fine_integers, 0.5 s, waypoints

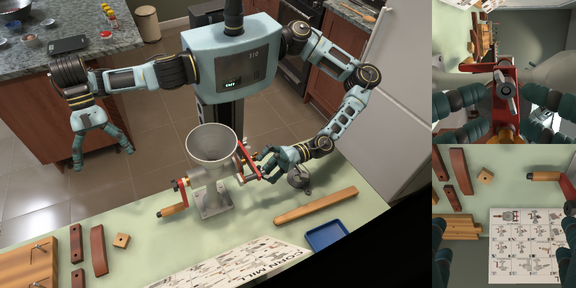R 300 -490 292, 50 0 -87, 0 100 0, 112, tips 19 -66 131, 19 66 131, -19 66 131, -19 -66 131. L 428 -100 168, -1 -100 0, -3 0 100, 28, tips 19 22 109, 19 -22 109, -19 -22 109, -19 22 109. Base. Camera 828 -359 832, -62 21 -76, 38 92 -5
29994,-48953,29212,-41,26191,-26,11170,1858,-6591,13113,1857,6584,13116,-1857,6581,13117,-1857,-6578,13118,42817,-9977,16789,15727,-313,104,2787,1875,2218,10924,1857,-2189,10881,-1857,-2152,10894,-1857,2181,10870,0,0,0

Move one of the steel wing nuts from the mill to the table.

29990,-48949,29216,-42,26190,-27,11170,1858,-6583,13116,1857,6567,13123,-1857,6567,13123,-1857,-6567,13123,42814,-10235,16811,15725,-310,100,1276,1875,1361,10927,1857,-1382,10883,-1857,-1345,10896,-1857,1374,10872,-8,-2,-1
